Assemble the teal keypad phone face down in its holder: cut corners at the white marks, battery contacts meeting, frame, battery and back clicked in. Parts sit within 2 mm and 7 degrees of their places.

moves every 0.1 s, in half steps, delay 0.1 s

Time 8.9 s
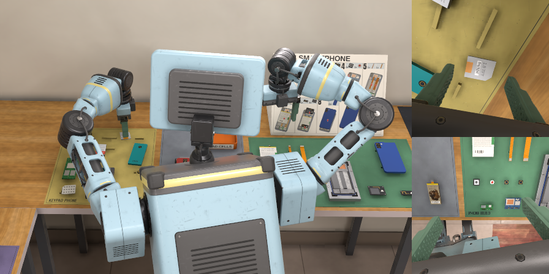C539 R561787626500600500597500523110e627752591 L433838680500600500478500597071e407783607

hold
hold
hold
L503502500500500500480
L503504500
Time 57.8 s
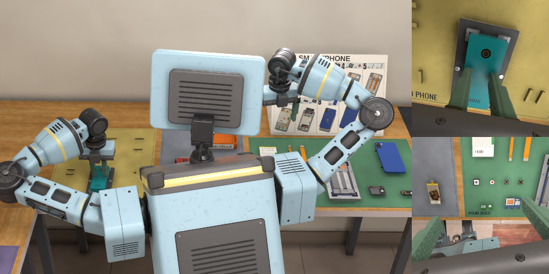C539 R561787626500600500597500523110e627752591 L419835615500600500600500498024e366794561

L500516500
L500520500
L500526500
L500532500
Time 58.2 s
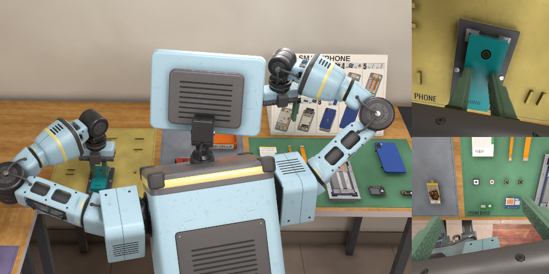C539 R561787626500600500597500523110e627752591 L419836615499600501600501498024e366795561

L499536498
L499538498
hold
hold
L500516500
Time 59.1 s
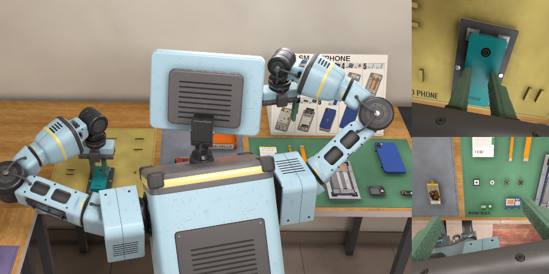C539 R561787626500600500597500522110e627752591 L419833615500600500600500498025e367794561

L499436478500500500540e503472490
L500444473500500500540
L498456474500500500540
L498476484
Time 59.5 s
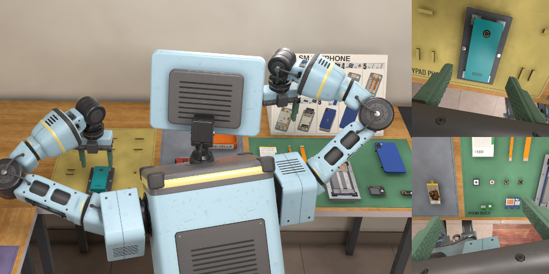C539 R561787626500600500597500522110e627752591 L419820610500600500600500498081e367790559

hold
hold
hold
hold
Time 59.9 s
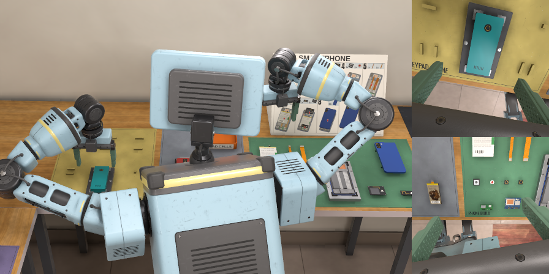C539 R561787626500600500597500522110e627752591 L419818609500600500600500498100e367789558

hold
hold
hold
hold
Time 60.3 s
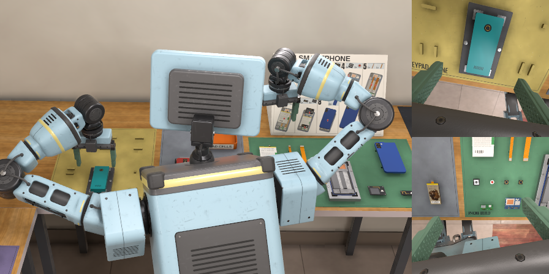C539 R561787626500600500597500523110e627752591 L419818609500600500600500498100e367789558

hold
hold
hold
hold
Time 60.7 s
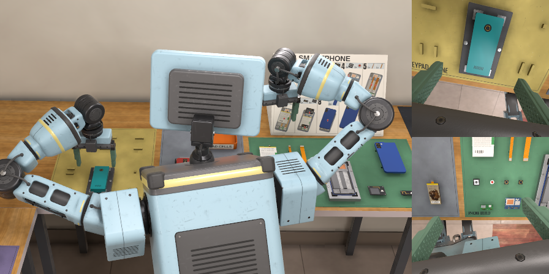C539 R561787626500600500597500523110e627752591 L419818609500600500600500498100e367789558

done
